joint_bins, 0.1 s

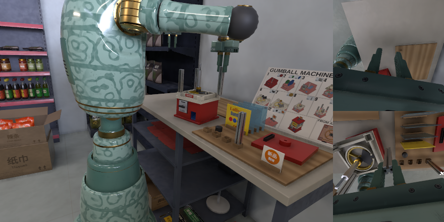R joints 86 46 -73 107 133 -128 94, 454 -219 1078, -1 -1 -100, 21 -98 1, 17. L joints 111 52 -88 84 147 -133 -25, 508 339 1187, 0 0 -100, 95 -30 0, 30. Torso joints 377. Base. Camera -174 -877 1143, 45 84 -29, 88 -47 3

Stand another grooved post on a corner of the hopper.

131 117 126 117 128 127 127 1 128 128 128 128 128 128 128 69 128 128 128 128
